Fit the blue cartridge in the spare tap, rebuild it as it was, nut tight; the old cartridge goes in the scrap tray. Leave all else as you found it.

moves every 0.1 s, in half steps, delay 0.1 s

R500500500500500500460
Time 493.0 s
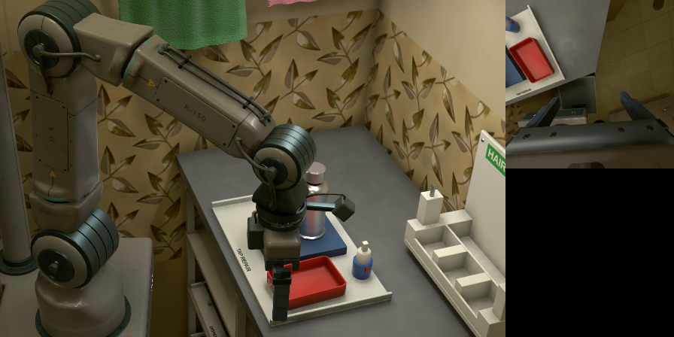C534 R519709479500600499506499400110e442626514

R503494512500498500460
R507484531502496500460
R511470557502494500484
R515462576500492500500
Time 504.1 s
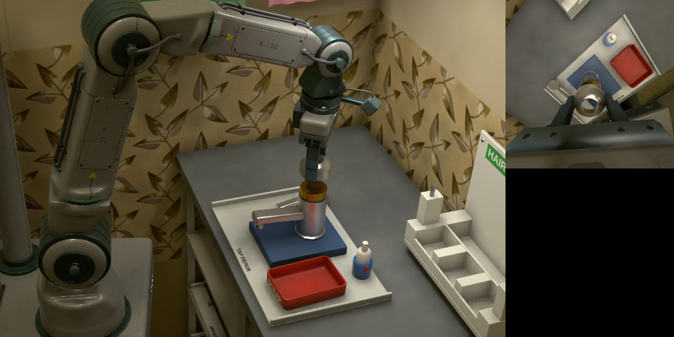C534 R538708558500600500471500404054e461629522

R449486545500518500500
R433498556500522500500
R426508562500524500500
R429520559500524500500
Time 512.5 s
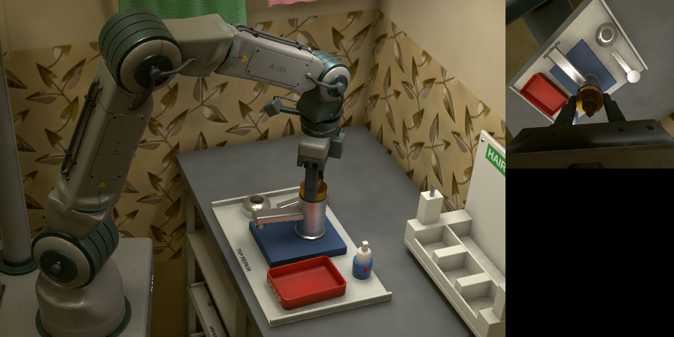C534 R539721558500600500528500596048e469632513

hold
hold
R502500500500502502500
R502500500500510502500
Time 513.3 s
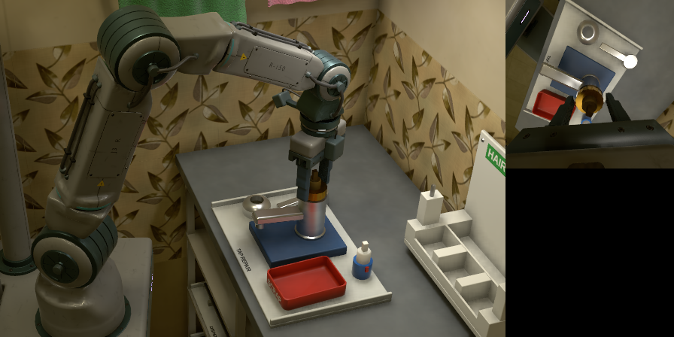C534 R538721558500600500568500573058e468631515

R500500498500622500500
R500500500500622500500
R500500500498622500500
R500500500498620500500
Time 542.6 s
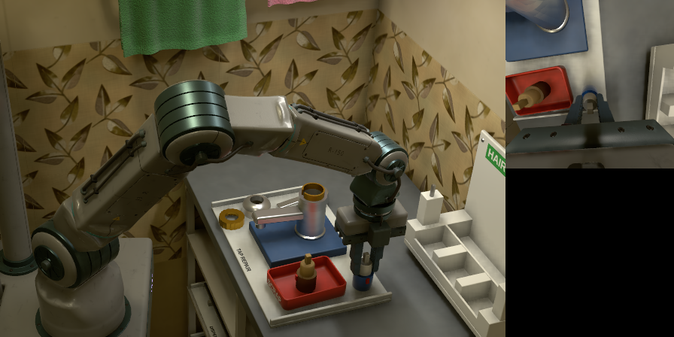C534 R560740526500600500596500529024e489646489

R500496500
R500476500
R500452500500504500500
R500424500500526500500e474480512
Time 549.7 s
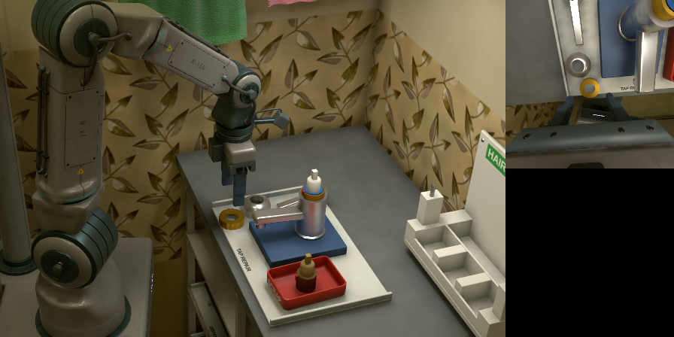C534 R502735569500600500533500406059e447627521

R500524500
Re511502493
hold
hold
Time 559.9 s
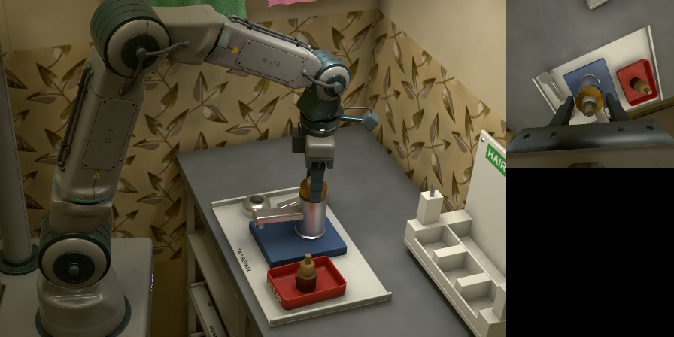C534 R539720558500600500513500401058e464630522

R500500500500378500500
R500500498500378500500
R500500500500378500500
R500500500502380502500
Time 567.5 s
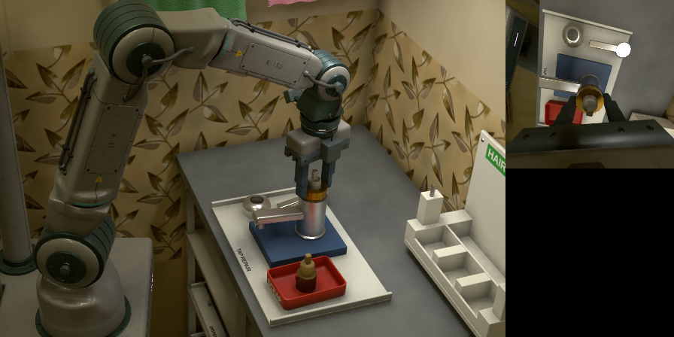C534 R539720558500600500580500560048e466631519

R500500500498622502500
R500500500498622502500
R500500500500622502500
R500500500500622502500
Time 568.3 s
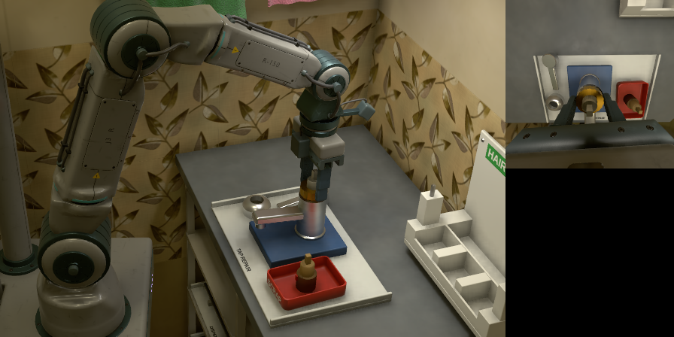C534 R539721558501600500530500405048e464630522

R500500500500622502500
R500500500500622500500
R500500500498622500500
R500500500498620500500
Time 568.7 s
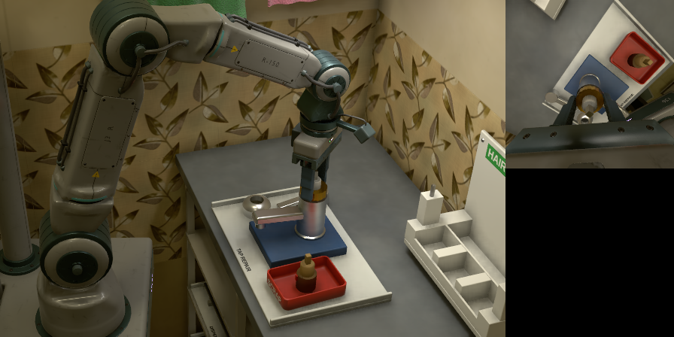C534 R538721558500600500444500417048e464630524

R500500500498620502500
R500500500498622502500
R500500500498622502500
R500500500498618502500
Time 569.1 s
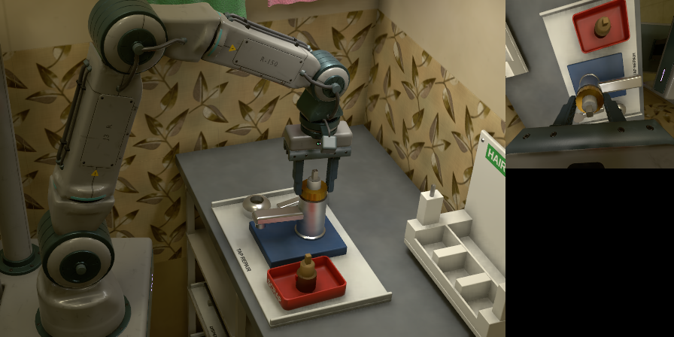C534 R538721558501600500400501491048e463630525

R500500500498582502500
R500500500500534502500
hold
hold
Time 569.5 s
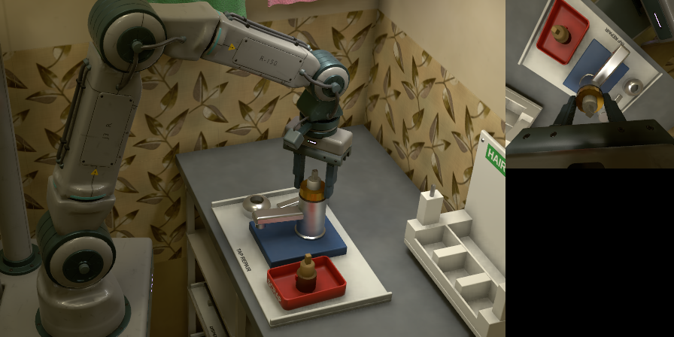C534 R538721558501600500412501548048e463630526

R500500500500500502510
hold
hold
hold
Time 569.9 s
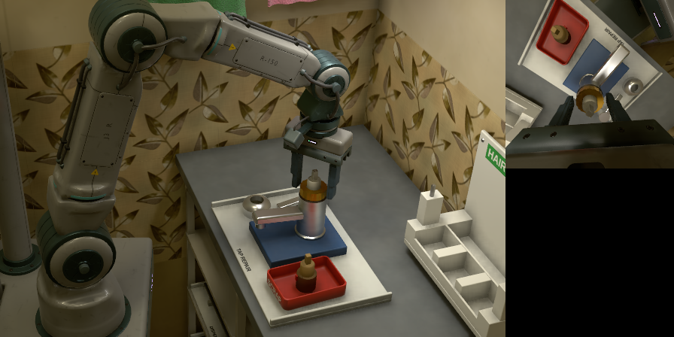C534 R539721558500600500412500548058e463630526

R500500500500482500500
R500500500500436500500
R500500498502396500500
R500500498502382500500
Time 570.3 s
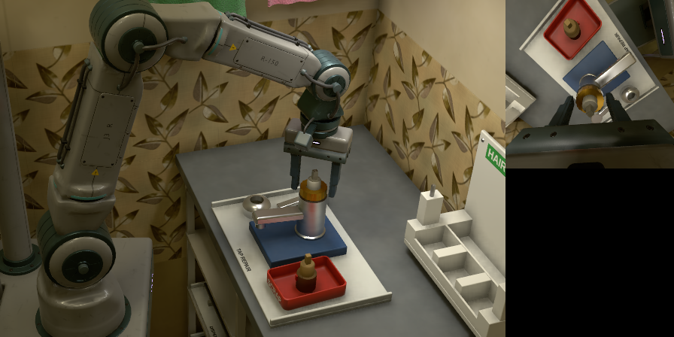C534 R539721558500600500404500529058e463630526

R500500500500380500500
R500500502500378500500
R500500500500378500500
R500500498500378500500
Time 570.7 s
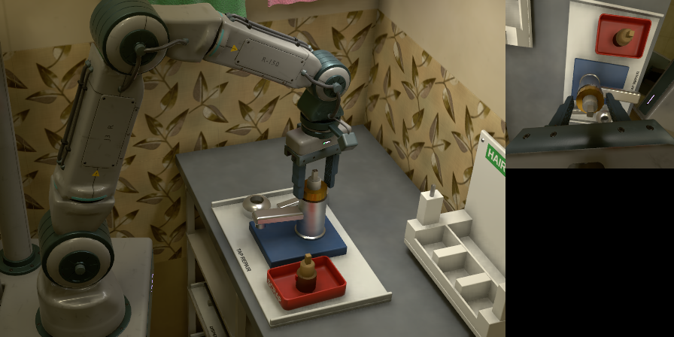C534 R539721558500600500423500436058e464630525

R500500500502378500500
R500500500502378500500
R500500500500378500500
R500500500500378500500
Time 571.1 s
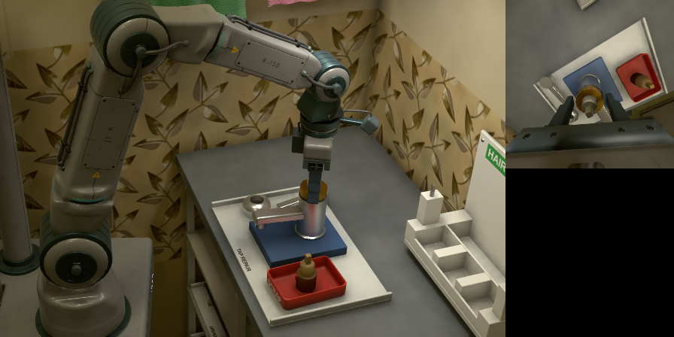C534 R539721558500600500502500400058e464630523

R500500500500378500500e507502486
R500500498500380500500
R500500498500380500500
R500500500500378500500
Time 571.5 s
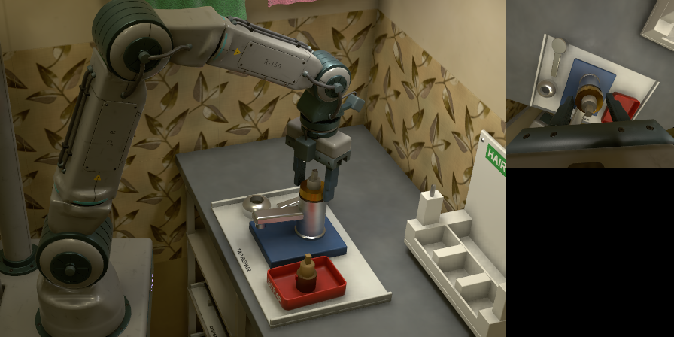C534 R539721557500600500579500439058e465631521

R500500500502378500500
R500500500502378500500
R500500500500378500500
R500500500500378500500
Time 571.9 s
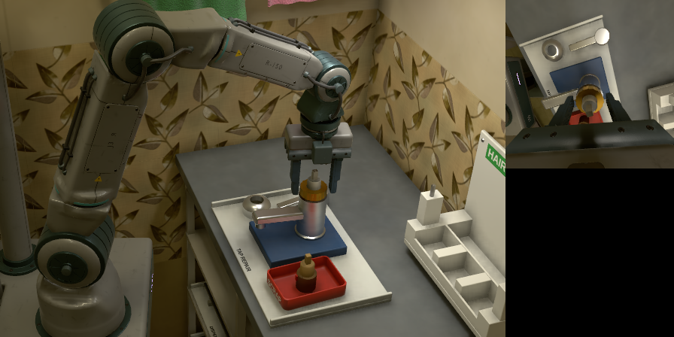C534 R539721558500600500599500513058e466631519

R500500500500380500500
R498498500502380500500
R500498500502396500460
R500500500500442500460
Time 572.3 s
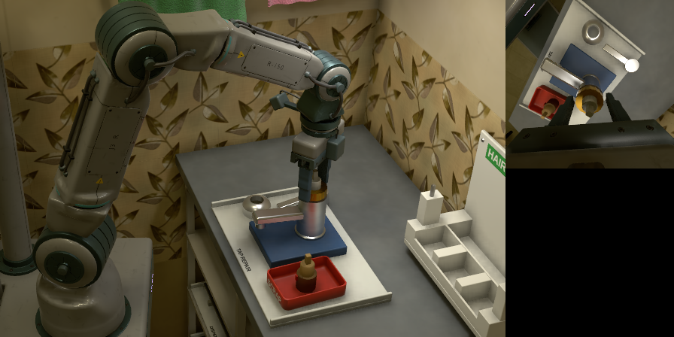C534 R538721558500600500543500590058e467631517

R500500500500482500460
R500500500500498500490
R500500500500520500490
R500502500500566500490
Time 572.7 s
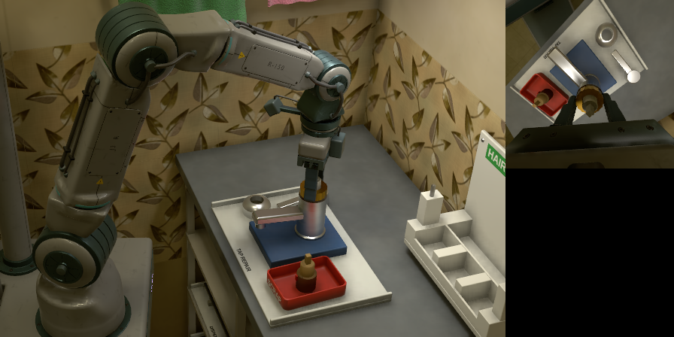C534 R539721558500600500529500596048e467631517

R500502500498604500500
R500502500498618500500
R500502500498622500500
R500502500498622500500
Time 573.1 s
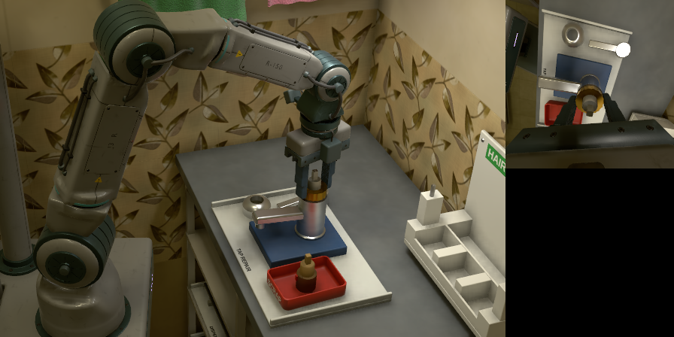C534 R539721558500600501586499551048e466631518

R500502500498622502500
R500502500498622502500
R500502500498622502500
R500502500498622502500
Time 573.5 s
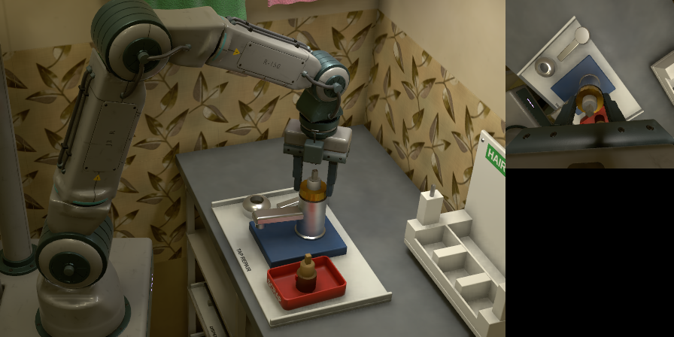C534 R539721558501600500597499475048e465630520

R500502500498622502500
R500502500500622502500
R500502500500622502500
R500502500500622502500
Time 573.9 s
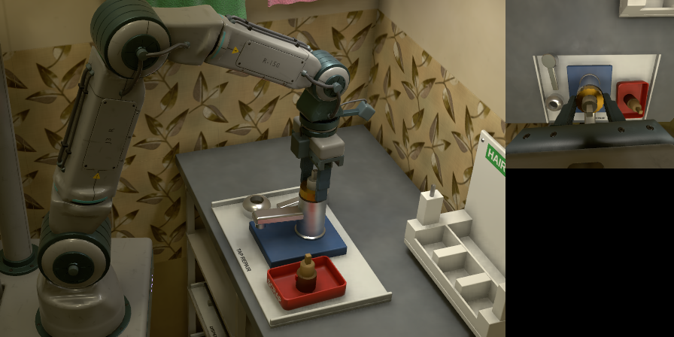C534 R538721558501600500530500405048e465630522

R500502500500622502500
R500502500500622502500
R500502500500620502500
R500502500500620500500
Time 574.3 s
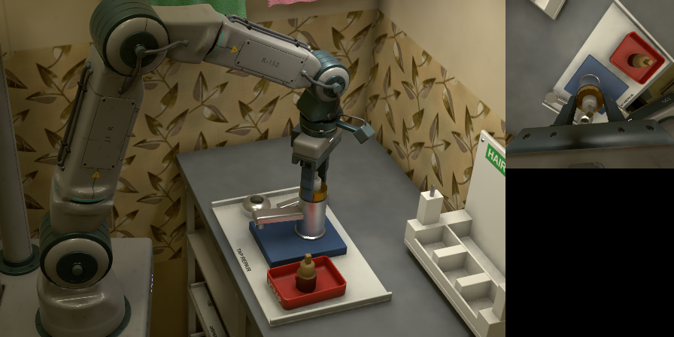C534 R538721558500600500454500411048e464630523

R500502500500622500500
R500502500498622502500
R500502500498612502500
R500502500498592502500
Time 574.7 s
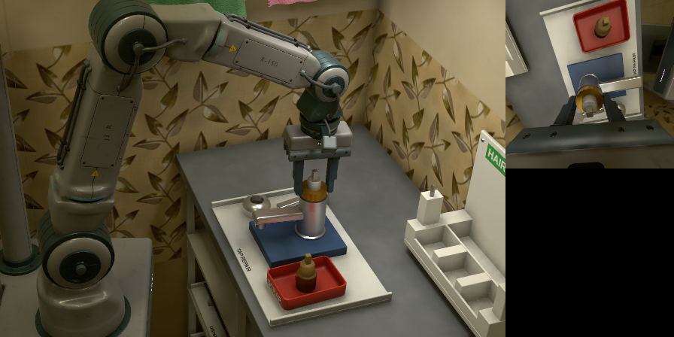C534 R538721558501600500401501489048e463630525

R500502498500568500500
R500500500500474500490
R500500500500450500490
R500500502500478500490
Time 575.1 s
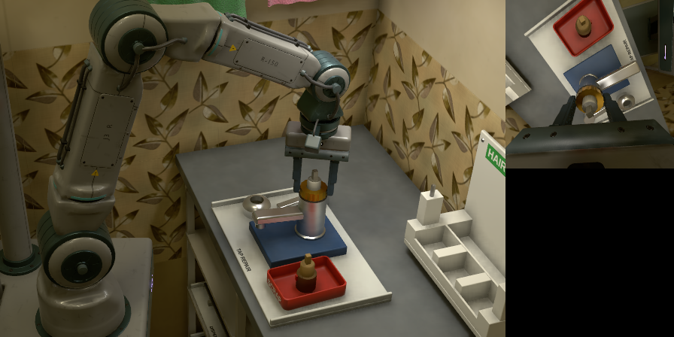C534 R539721558500600500400500502049e463630525

R500500500500500500490
R500500500500500500490
R500500500500500500514
hold
hold
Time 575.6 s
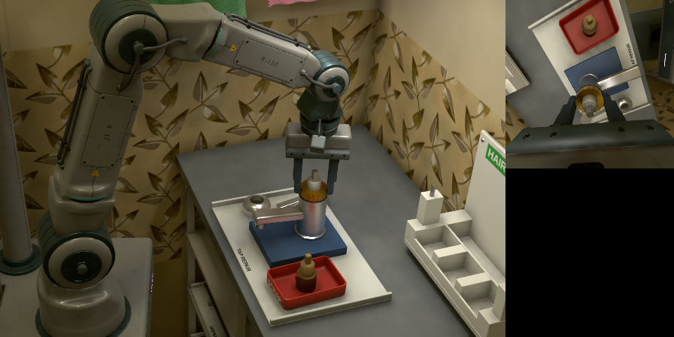C534 R538721558500600500400500501048e463630525

hold
R500488500500498500500
R500466500500496500500
R500446500500492500500
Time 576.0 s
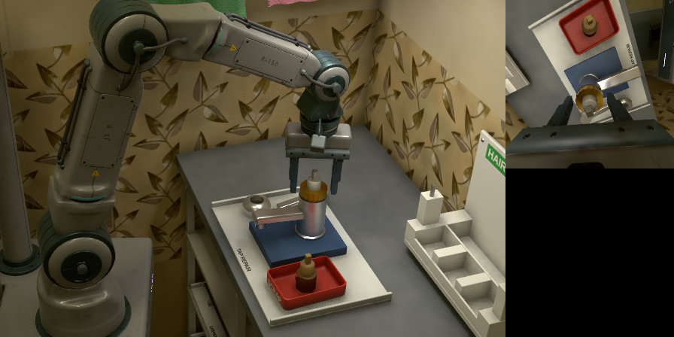C534 R538721558500600500400500500062e463630525

R498436500500484500500
R491440506500480500504
R479456517500482500500
R464476531500482500500
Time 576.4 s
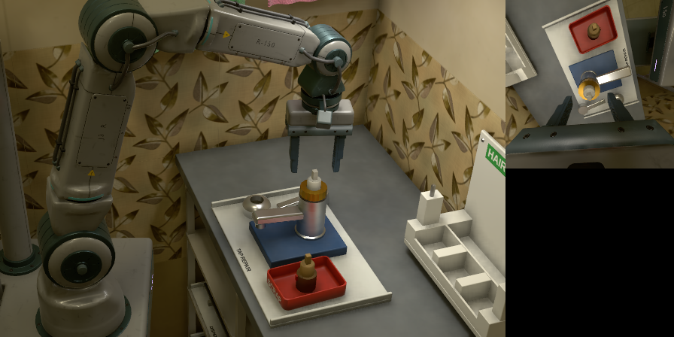C534 R538708558501600500401501490066e459629524

R445492547500478500500
R431502557500472500500
R426508562500470502500
R433520556500472502500
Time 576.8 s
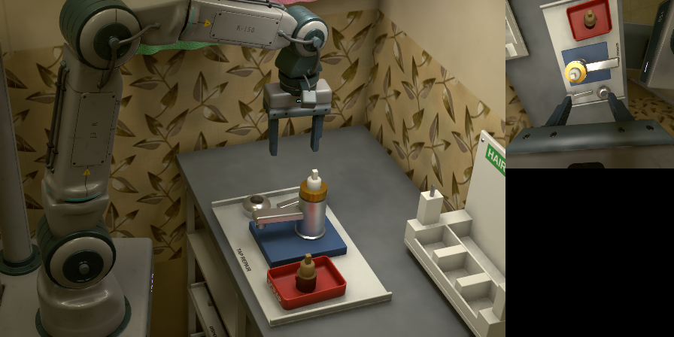C534 R527705567501600500404501474066e453628523

R445538545500474500500
R460558532500474500500
R478578519500472500500
R490594509500472502500
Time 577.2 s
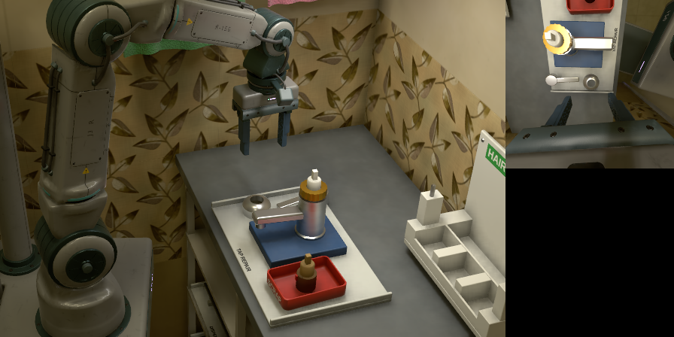C534 R515711577501600500410501457066e450628524

R497598503500470502500
R500588500502472500500
R500568498502480500500
R500542498500488500500
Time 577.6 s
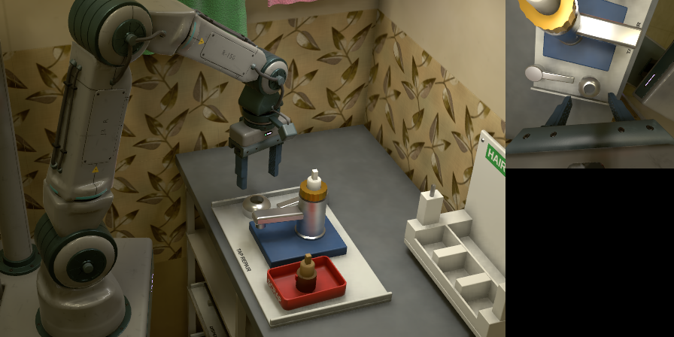C534 R514733579500600500423500436066e457629528

R500518500
R500504500500498500500
hold
hold
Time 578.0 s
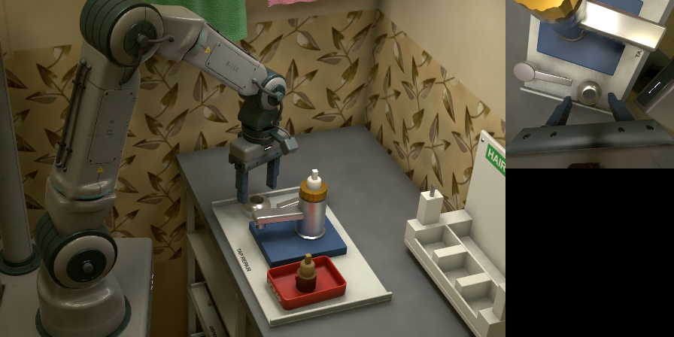C534 R513738579500600500427500432066e460630530

R500500500
R500502498
R500516498
R500534500
R500542500
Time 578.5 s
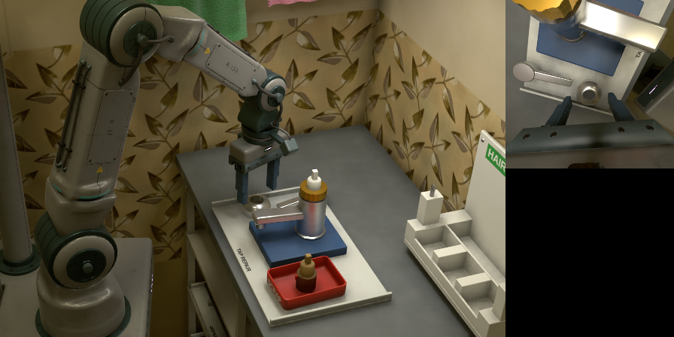C534 R514739579500600500427500432066e461630530

R500540500
R500526500
R500512500
R500504500
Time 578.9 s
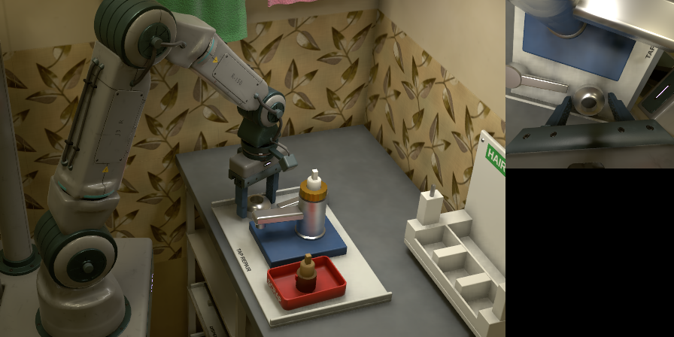C534 R514748579500600500427500432066e465632533

hold
hold
R500498500500500500460
R500498500500500500460
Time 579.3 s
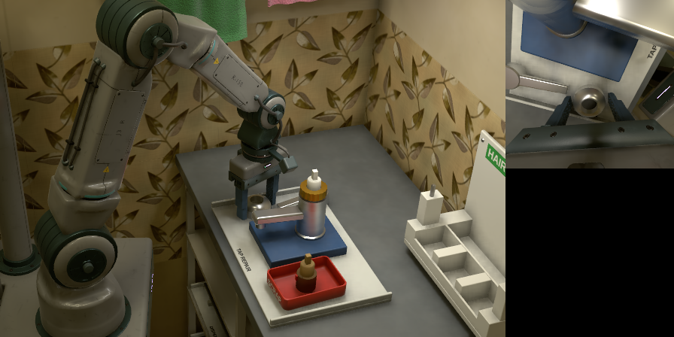C534 R514748579500600500427500432066e466632533

R500500500500500500460
R500500500500500500490
R500498500500500500490
R500478500500500500490
R500452500
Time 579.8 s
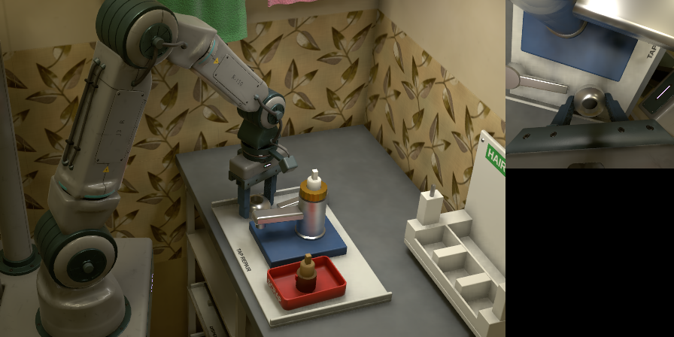C534 R514748579500600500427500432054e465632533

R500422500500490500500
R500402500500480500500
R500392500500474500500
R502392500500472500500
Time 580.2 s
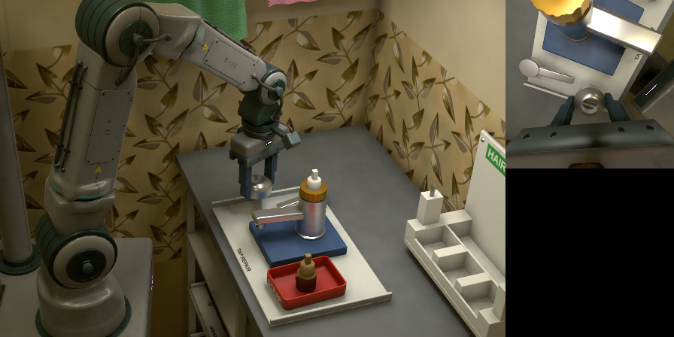C534 R514733579500600500432500427054e457629528

R511398493500474500500
R519408483500474500500
R536430469500476500500
R552450457500476500500
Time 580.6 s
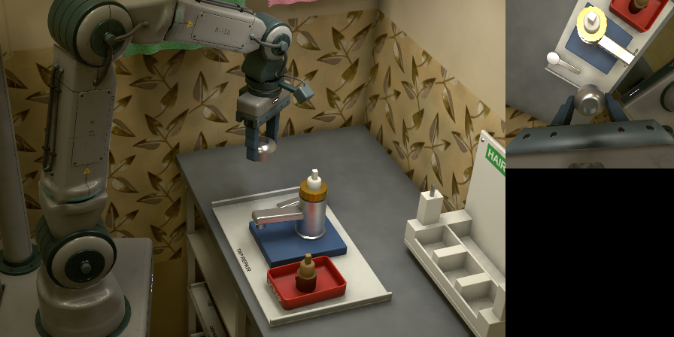C534 R515711577501600500447500415054e450627524

R567474444500476502500
R575490434500474500500
R572498436500476500500
R560502447500480500500
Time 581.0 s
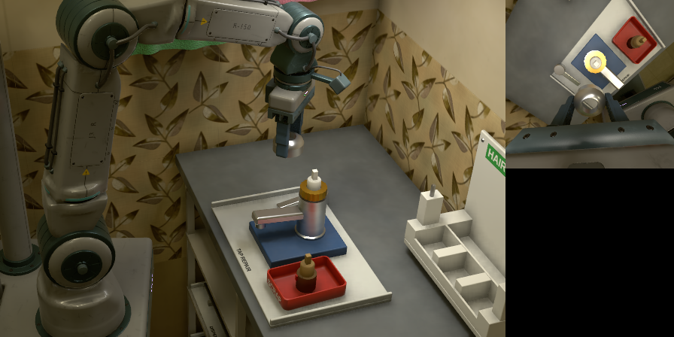C534 R526704568500600500462500408054e454628523

R540512466500484498500
R522524481500488498500
R508518492
hold
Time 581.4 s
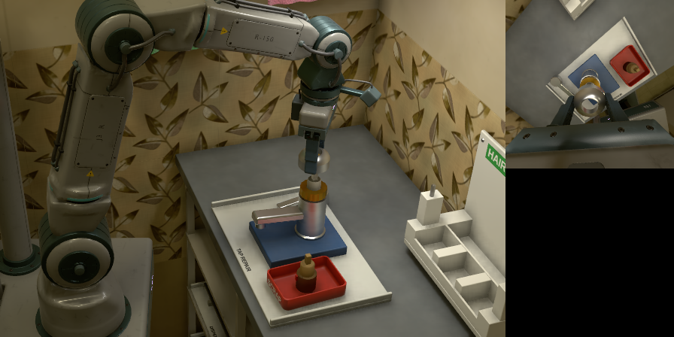C534 R538706558500600500476500403054e459629523

hold
hold
R500516502
R501530504
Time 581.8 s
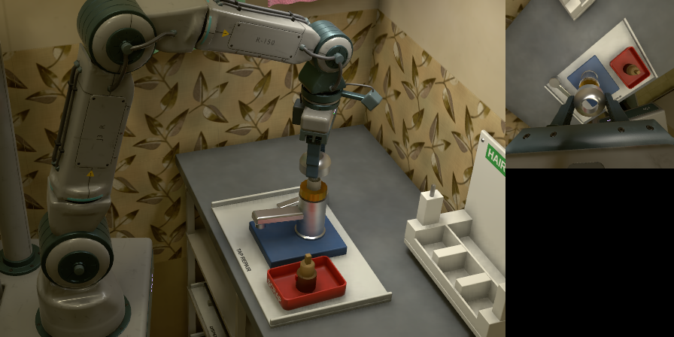C534 R538707557500600500476500403054e459629523

R500540502
R500542500
R500538500
R500532500
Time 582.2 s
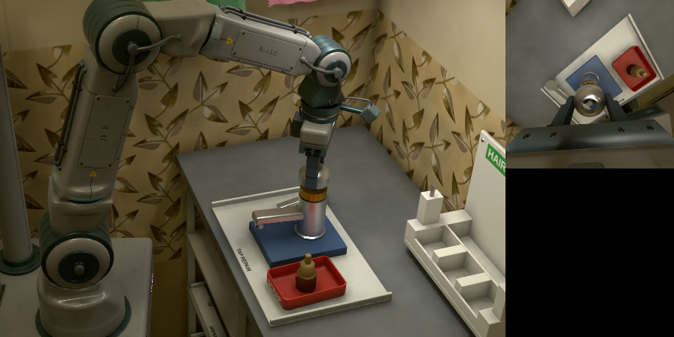C534 R538715558500600500476500403054e462630524

R500526500
R500522498
R500512500
R500504500
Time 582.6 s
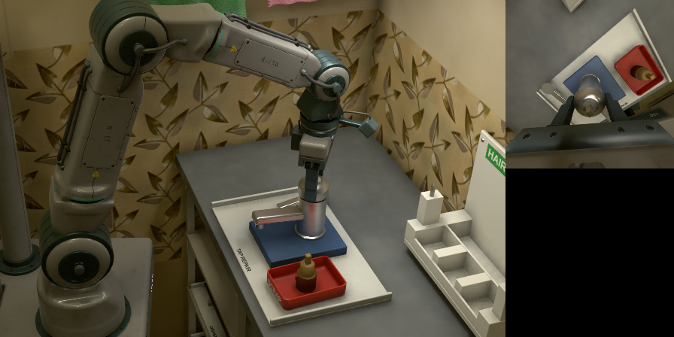C534 R538721558500600500476500403054e464630524

hold
hold
R500500500
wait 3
R500500500500500500514
hold
hold
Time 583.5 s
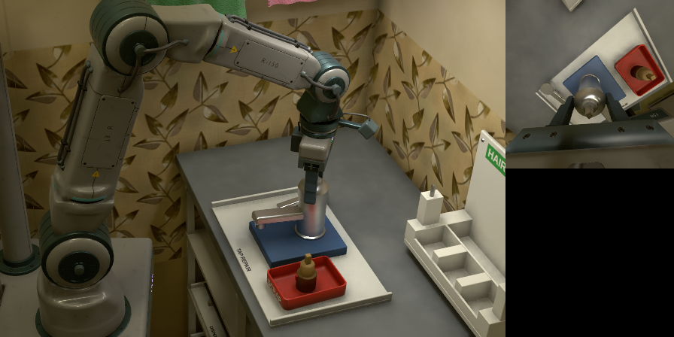C534 R538721558500600500476500403068e464630524

hold
R500492500
R500472500500498500500
R500452500500492498500
R502436502499486496500
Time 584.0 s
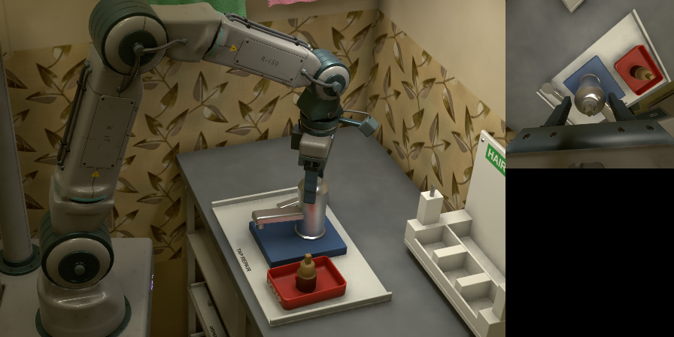C534 R539719558500600500477500403068e463630524

R504436507499484494500
R504452519499486496500
R505472538499488496482
R510488563499484496500
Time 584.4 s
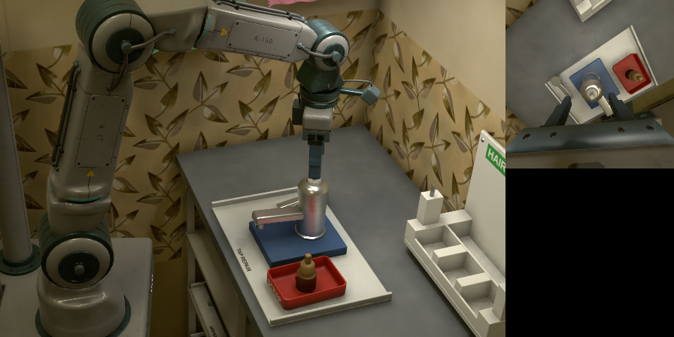C534 R539706560504600500487500401068e459629523

R514500581499480494500
R516510589498478492500
R515522583500478492500
R511538567501480494500
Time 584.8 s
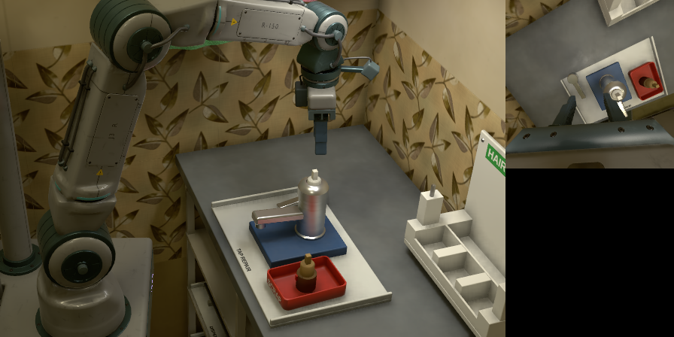C534 R542706575508600499501499400050e465631528

R509556547501480494500
R505576530503478493500
R503590514503478493500
R501596504503478493500
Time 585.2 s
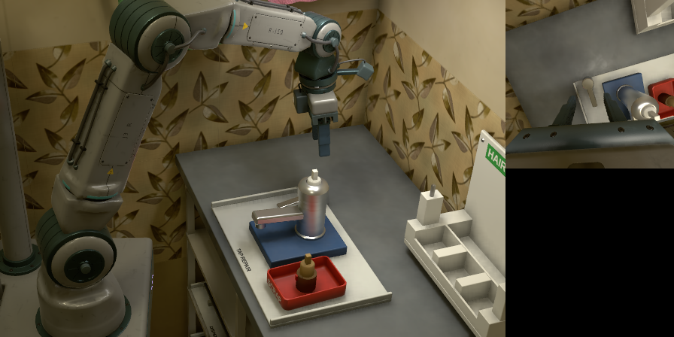C534 R543717587513599502517499401050e471634533

R500588502503478493500
R500566500503482493500
R500542500501490496500
R500520500
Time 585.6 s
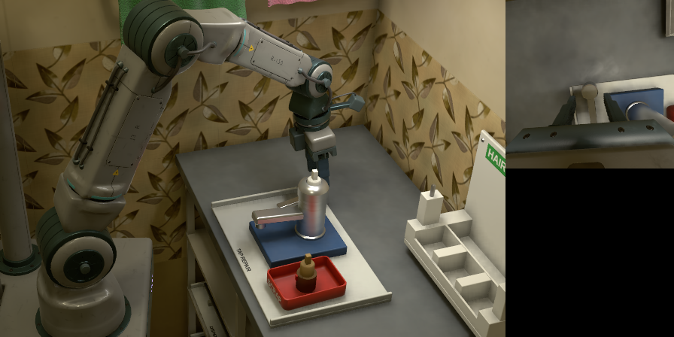C534 R544736588517598505531500405050e475636534

R500506500500498500500
hold
hold
R502516502
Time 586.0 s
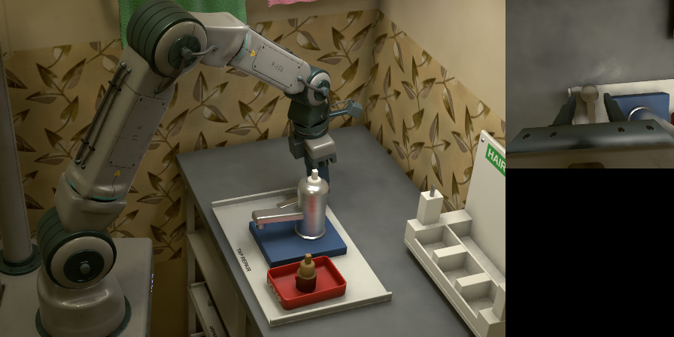C534 R544738588517598506533500406050e476636535

R506534501
R507542503
R506536501
R504524501
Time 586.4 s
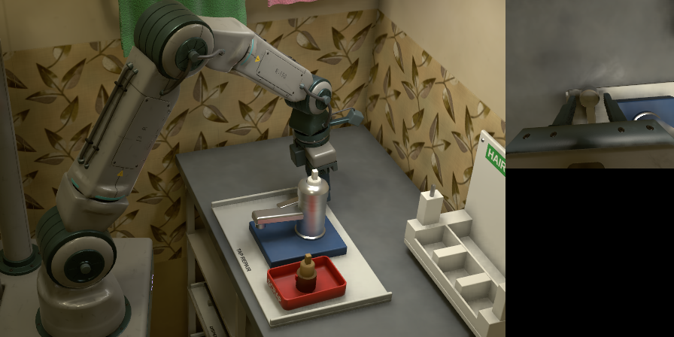C534 R545743588517598506534500406050e479638536

R502512500
R500504500
hold
R500500500500500500460
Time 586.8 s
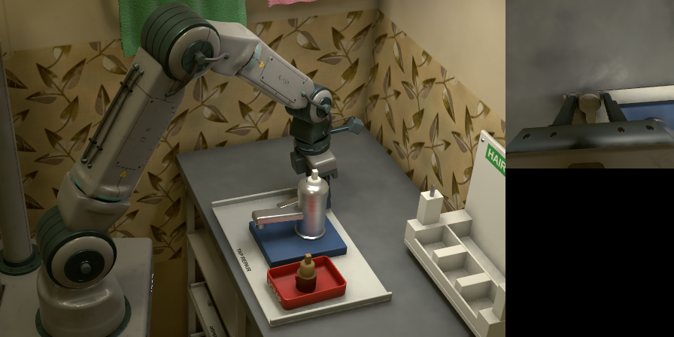C534 R545747588517598506533500406050e481639537

R500498500500500500460
R500498500500500500460
R500498500500500500490
R500496500500500500490
